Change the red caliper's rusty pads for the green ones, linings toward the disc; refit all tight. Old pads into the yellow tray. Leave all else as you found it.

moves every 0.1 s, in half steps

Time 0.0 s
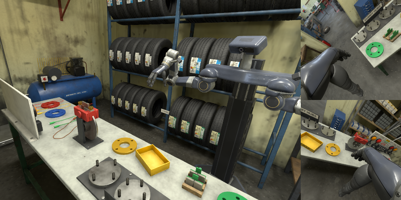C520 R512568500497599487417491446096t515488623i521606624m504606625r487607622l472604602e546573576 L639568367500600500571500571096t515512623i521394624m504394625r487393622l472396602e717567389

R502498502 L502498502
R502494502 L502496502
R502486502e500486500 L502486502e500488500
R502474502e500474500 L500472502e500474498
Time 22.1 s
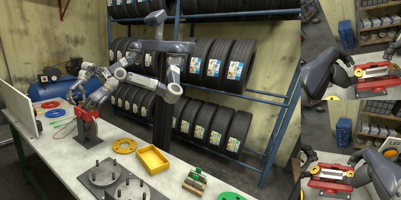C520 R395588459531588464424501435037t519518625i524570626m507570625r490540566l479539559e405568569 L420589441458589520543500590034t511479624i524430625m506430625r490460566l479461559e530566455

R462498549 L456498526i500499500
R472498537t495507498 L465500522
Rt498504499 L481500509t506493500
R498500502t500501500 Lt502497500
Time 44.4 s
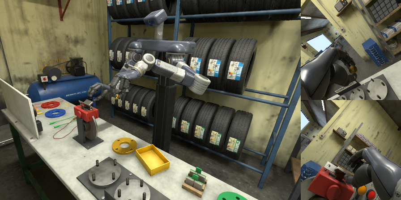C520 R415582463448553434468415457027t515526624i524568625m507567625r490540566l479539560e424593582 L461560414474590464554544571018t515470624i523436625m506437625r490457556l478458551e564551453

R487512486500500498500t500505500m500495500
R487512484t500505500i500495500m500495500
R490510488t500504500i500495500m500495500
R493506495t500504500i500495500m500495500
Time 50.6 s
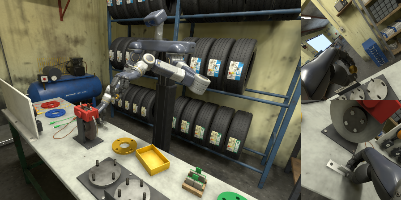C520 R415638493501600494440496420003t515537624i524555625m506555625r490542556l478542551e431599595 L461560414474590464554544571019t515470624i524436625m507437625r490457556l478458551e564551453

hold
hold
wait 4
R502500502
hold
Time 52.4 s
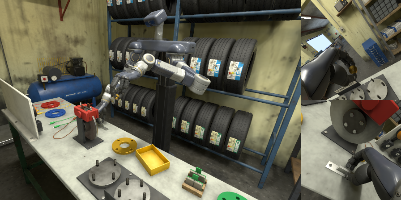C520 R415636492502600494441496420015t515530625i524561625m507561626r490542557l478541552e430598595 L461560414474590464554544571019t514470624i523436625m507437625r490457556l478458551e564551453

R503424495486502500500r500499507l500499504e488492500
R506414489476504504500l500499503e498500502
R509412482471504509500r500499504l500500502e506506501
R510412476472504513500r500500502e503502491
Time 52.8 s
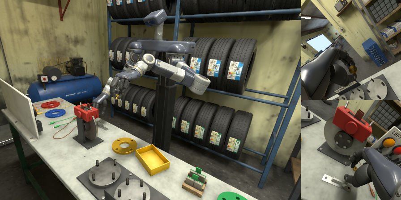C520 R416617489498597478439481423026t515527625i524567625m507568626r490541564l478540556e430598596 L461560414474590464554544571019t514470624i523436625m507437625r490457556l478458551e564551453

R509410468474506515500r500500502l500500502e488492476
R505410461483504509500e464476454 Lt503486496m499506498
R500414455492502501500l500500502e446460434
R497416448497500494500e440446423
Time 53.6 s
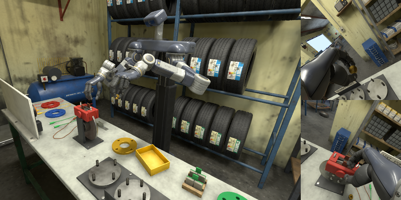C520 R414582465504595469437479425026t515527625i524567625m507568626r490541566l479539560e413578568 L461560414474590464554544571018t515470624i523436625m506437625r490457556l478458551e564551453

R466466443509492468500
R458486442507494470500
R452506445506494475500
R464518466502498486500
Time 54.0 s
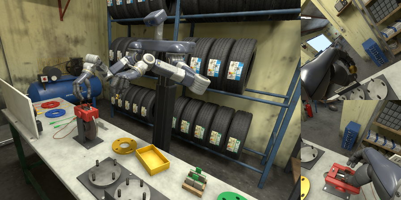C520 R407578452527593477439499421026t515527625i524567625m507568626r490540566l479539560e411566556 L461560414474590464554544571018t515470624i523436625m506437625r490457556l478458551e564551453

R482522487499500494500
R492516499
hold
hold
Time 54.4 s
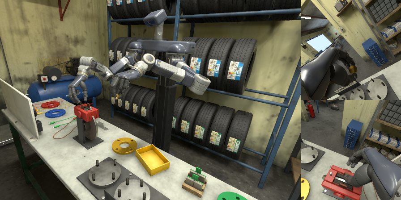C520 R404581450530592477439500421026t515527625i524567625m507568626r490540566l479539560e412566555 L461560414474590464554544571018t515470624i523436625m506437625r490457556l478458551e564551453

hold
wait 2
R501500504
Lt500486496m500505498
hold
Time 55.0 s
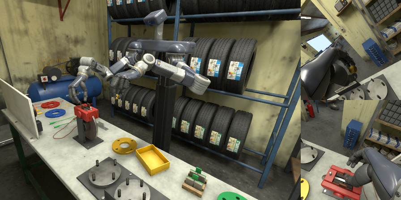C520 R404581450530593477439500421026t515527625i524567625m507568626r490540566l479539560e412566555 L461560414474590464554544571018t515470624i523436625m506437625r490457556l478458551e564551453

hold
R499508504t500506500i500495500m500494500
R501518504
R501526504i500495500m500494500e501508506
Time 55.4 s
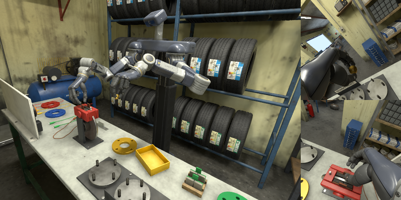C520 R404583450530593477439500421018t515531625i524563625m507564626r490540566l479539560e412567556 L461560414474590464554544571018t514470624i523436625m506437625r490457556l478458551e564551453

R501530504t500505500i500495500m500494500e501508506
R501526504t500505500i500495500m500494500
R501518504t500505500i500495500m500494500
R501510504t500505500i499494500m500494500
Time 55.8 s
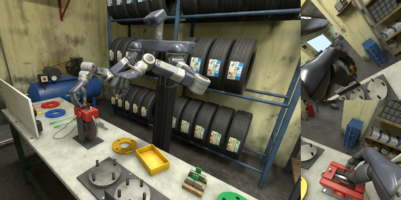C520 R404589450530593477439500421006t515536625i524558626m507557626r490540566l479539560e412569557 L461560414474590464554544571018t514470624i523436625m506437625r490457556l478458551e564551453

Rt500505500i499494500m500494500
Rt500502500i500494500
Rt500506498i500498499m499497498l500500499 Lt503486496
Rt501512496i499497498m499496497r500500498l500500498
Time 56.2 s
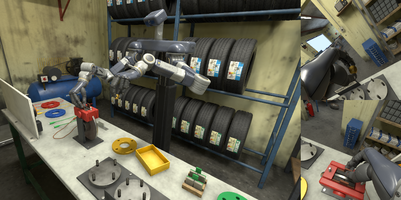C520 R404590450530593477439500421001t515537625i524553626m507553627r490540566l479539560e413569557 L461560414474590464554544571018t514470624i523436625m506437625r490457556l478458551e564551453

Rt502517494i498496497m499494496r500500497l501500497
Rt501515494i498495497
R501494504t501515494i498492497m499492496r500500497l501501497
R501482504r500500497
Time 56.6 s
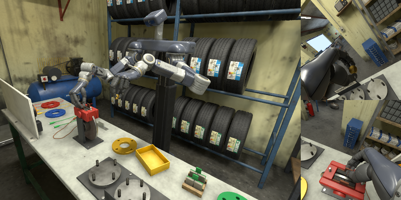C520 R404590450530593477439500421000t515539624i523554625m506553626r491540562l479539556e413569557 L461560414474590464554544571018t515470624i523436625m506437625r490457556l478458551e564551453

R500468502l500500498
R500452502t502515495r499500497l500500498
R501438504500500502500
R504428510497502507500i499493497m500492496r500501497l500501498
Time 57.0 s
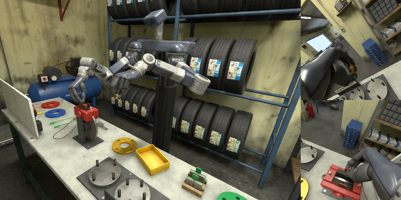C520 R404580450529593477439500421000t515539624i523553625m506553626r490540559l479540554e411565555 L461560414474590464554544571018t515470624i523436625m506437625r490457556l478458551e564551453

R509426515494504513500
R515436528492506522500e486490513
R523450541489506530500r499501499l500501499e486504523
R527472550489508532500e491522532
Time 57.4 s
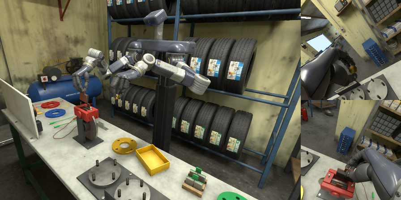C520 R407567455513595470437484424000t515539625i524553625m506553626r490541557l479541552e408564558 L461560414474590464554544571018t515470624i523436625m506437625r490457556l478458551e564551453

R530488554487508533500e496532535
R533504561487508533500r500501499l500501499e504544544
R536518569487508529500e511554551 Lt501486496
R540534576491508518500e518560558
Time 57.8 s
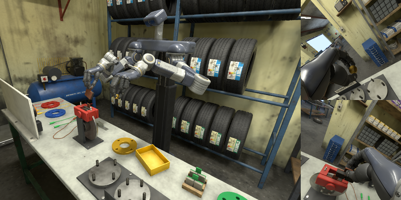C520 R412566466490592462438464430000t515539625i524553625m506553626r490542556l478542551e409573568 L461560414474590464554544571018t515470624i523436625m506437625r490457556l478458551e564551453

R540550580495508507500e527564562
R538562577500506498500e534564565
R533570573503504493500e540562568
R530576568506504489500e548556569
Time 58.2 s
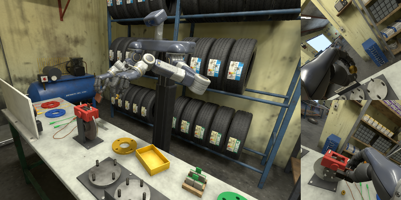C520 R421580484485590459436460435000t515539624i524553625m506553626r490542556l478542551e417588583 L461560414474590464554544571018t515470624i523436625m506437625r490457556l478458551e564551453

R529580562510504488500e554550566
R526578556509504492500e562546566
R525572551506504499500e568542565
R519554537e556528551
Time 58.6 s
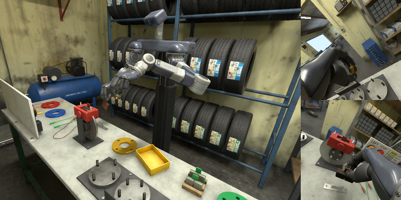C520 R427598496488593464432467435000t515539624i524553625m506553626r490542556l478542551e431598598 L461560414474590464554544571018t515470624i523436625m506437625r490457556l478458551e564551453

R512534522500502502500e532514533
R504516511e513504514
R501504506
hold
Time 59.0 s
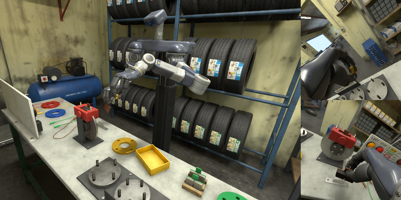C520 R428603499487593465431466436000t515539624i524553625m506553626r490542556l478542551e436600603 L461560414474590464554544571018t515470624i523436625m506437625r490457556l478458551e564551453

hold
hold
B501504501
B503512504
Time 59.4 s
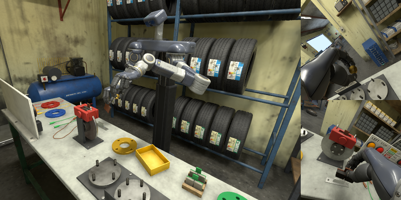C520 R429603499488593464431466436000t515539624i524553625m506553626r490542556l478542551e436600602 L461559414474590464554544571018t515470624i523436625m506437625r490457556l478458551e565551452

B505521506
B508529509
B510537511
B511544513
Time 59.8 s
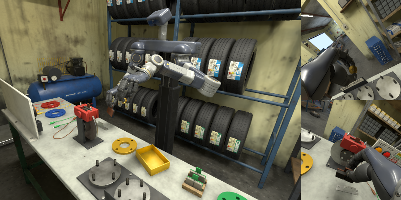C520 R439603483489593464433466434000t515539624i524553625m506553626r490542556l478542551e441600589 L474560399475590463552544573018t515470624i523436625m506437625r490457556l478458551e574551443

B512550515
B513554516
B514558517
B514561518
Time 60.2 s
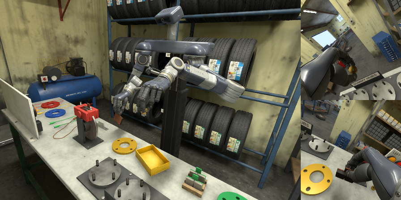C520 R457603457491593464437466430000t515539624i524553625m506553626r490542556l478542551e454600565 L496560376477590462548544575018t515470624i523436625m506437625r490457556l478458551e593551425

B515563519
B515564519
B515563519
B515562519
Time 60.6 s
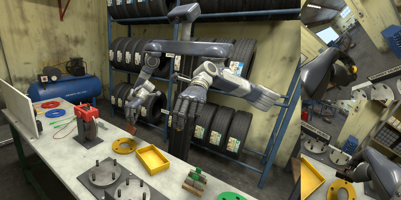C520 R480603429493593463441466426000t515539624i524553625m506553626r490542556l478542551e470600536 L524560350479590461544544578018t515470624i523436625m506437625r490457556l478458551e618551405

B514559518
B513555516
B512549515
B511543513
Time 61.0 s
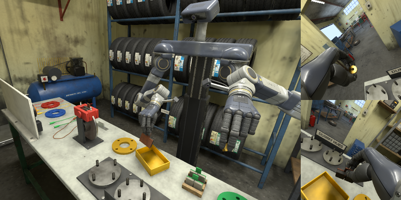C520 R500603406494593463445466424000t515539624i524553625m506553626r490542556l478542551e486600512 L549560329481590460540544580018t515470624i523436625m506437625r490457556l478458551e640551389

B509537511
B508530509
B506522507
B503513504
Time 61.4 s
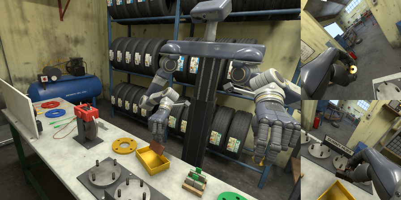C520 R511603395495593463447466422000t515539624i524553625m506553626r490542556l478542551e495600499 L561560319482590460538544581018t515470624i523436625m506437625r490457556l478458551e652551380

B501505501
hold
hold
hold
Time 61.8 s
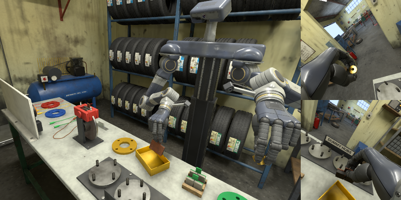C520 R510603396495593463447466422000t515539624i524553625m506553626r490542556l478542551e495600498 L561559320482590459538544581018t515470624i523436625m506437625r490457556l478458551e653551379

hold
hold
hold
hold
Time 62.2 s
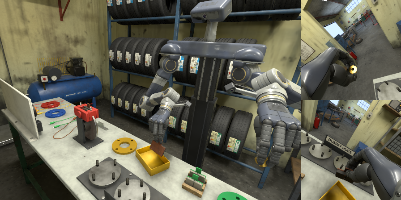C520 R511603395495593463447466422000t515539624i524553625m506553626r490542556l478542551e496600498 L561560319482590460538544581018t515470624i523436625m506437625r490457556l478458551e654551380

hold
hold
R498492502500496500500
R496484503500490498500
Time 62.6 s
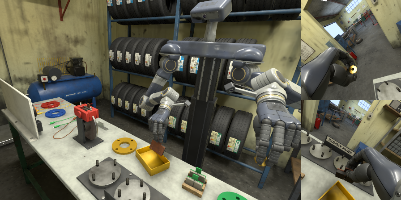C520 R511602395497593463449467421000t515539624i524553625m506553626r490542556l478542551e495600498 L561560319482590459538544581018t515470624i523436625m506437625r490457556l478458551e654551380

R492472501499480496500
R484464501501472494500
R476464502499468492500
R468468501497466492500
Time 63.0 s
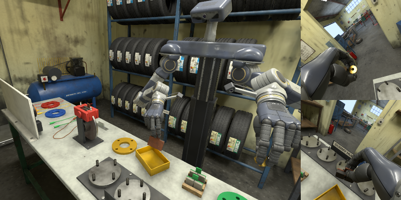C520 R507595395509593463465468412000t515539624i524553625m506553626r490542556l478542551e486595500 L561560319482590459538544581018t515470624i523436625m506437625r490457556l478458551e654551380

R462474503495464495500
R458484505495464497500
R459502509493466497500e448444550
R466520514493466495500e458444552
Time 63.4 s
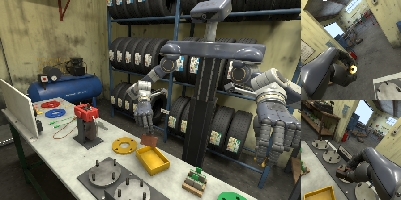C520 R500593395519591464487466407000t515539624i524553625m506553626r490542556l478542551e473584509 L561560320482590459538544581018t515470624i523436625m506437625r490457556l478458551e654551380

R479534518491464495500
R492544522489466496500
R504550522489468496500
R514552522491466495500
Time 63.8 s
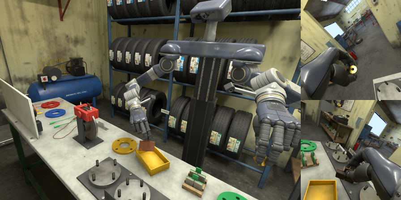C520 R497604400533588465512459410000t515539624i524553625m506553626r490542556l478542551e470577518 L561560320482590459538544581018t515470624i523436625m506437625r490457556l478458551e654551380

R520550521488466492500
R524548520488468488500
R528546522487470486500
R530546521488474488500
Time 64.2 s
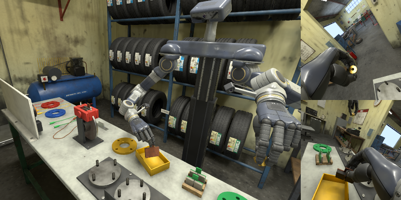C520 R503615404549581466528449418000t515539624i524553625m506553626r490542556l478542551e479587518 L561560320482590459538544581018t515470624i523436625m506437625r490457556l478458551e654551380

R527536516490482492500
R518524513495490495500
R510512508498494498500
hold
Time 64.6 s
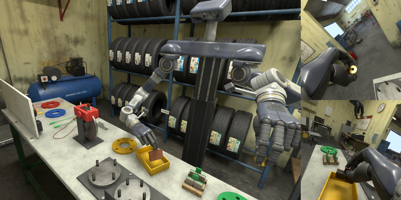C520 R507620406554578467531445422000t515539624i524553625m506553626r490542556l478542551e485591517 L561560320482590459538544581018t515470624i523436625m506437625r490457556l478458551e654551380

hold
R500498502
hold
hold
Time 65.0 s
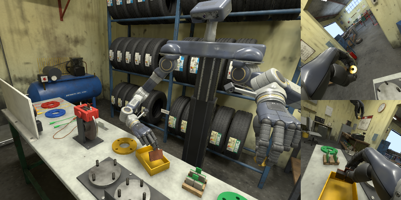C520 R507620406554578467532445423000t515539624i524553625m506553626r490542556l478542551e485591516 L561560320482590459538544581018t515470624i523436625m506437625r490457556l478458551e654551380

hold
R502498502
Rt502516494i498493498
hold
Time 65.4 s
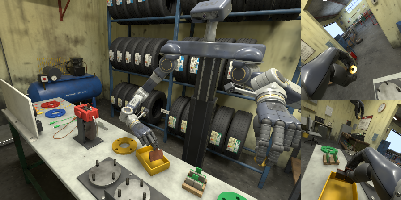C520 R507620406554578467532445423000t515539624i524554626m506553626r490542556l478542551e485591516 L561560320482590459538544581018t515470624i523436625m506437625r490457556l478458551e654551380

hold
R500508502
R501520504
R501532504e507506495
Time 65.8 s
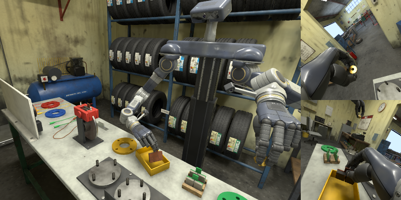C520 R507623406554578467532445423000t515539624i524554626m506553626r490542556l478542551e486592516 L561560320482590459538544581018t515470624i523436625m506437625r490457556l478458551e654551380

R501540504e509508494
R499536504498502500500e513510494
R497528509496500499500
R496518511493500497500
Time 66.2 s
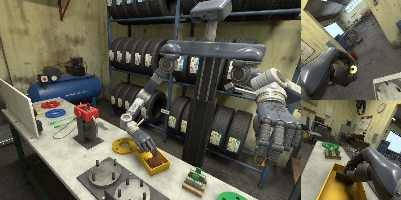C520 R506631407555576465531443424000t515540624i524554626m506553626r490542556l478542551e489594515 L561560320482590459538544581018t515470624i523436625m506437625r490457556l478458551e654551380

R496510513493500497500
R496510513494500499500
R496512513494500499500
R498514511493500497500
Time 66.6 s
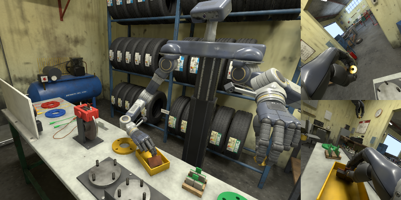C520 R506632410556573461530438427000t516540624i524554626m506553626r490542556l478542551e492596516 L561560320482590459538544581018t515470624i523436625m506437625r490457556l478458551e654551380

R497512509495500497500
hold
R500504502
hold
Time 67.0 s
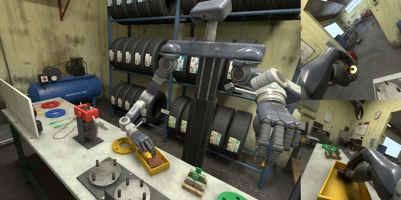C520 R505633410557572460529437428000t515539624i524553626m506553625r490542556l478542551e494597516 L561560320482590459538544581018t515470624i523436625m506437625r490457556l478458551e654551380

hold
R500498502500500500500
hold
hold
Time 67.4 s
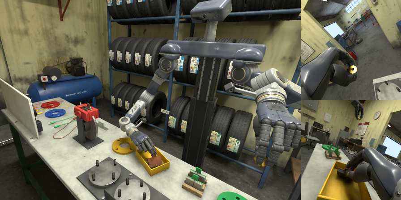C520 R505633410557572460529437428000t515539624i524553626m506553625r490542556l478542551e494597516 L561560320482590459538544581018t515470624i523436625m506437625r490457556l478458551e654551380

hold
R500498502
hold
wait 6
R500502502t500513495i499494497m500494497 Lt500486496
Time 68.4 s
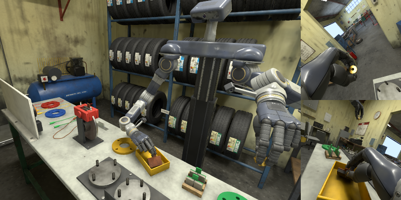C520 R505633410557572460529437428000t515539624i524553626m506553625r490542556l478542551e494597516 L561560320482590459538544581018t515470624i523436625m506437625r490457556l478458551e654551380

R500506502500498502500t500505498i499498499m500498499
Rt500499500i500501500m500501500
R502502502500502500500t500498500i500503500m500502500
Rt500498500i500504500m500503500
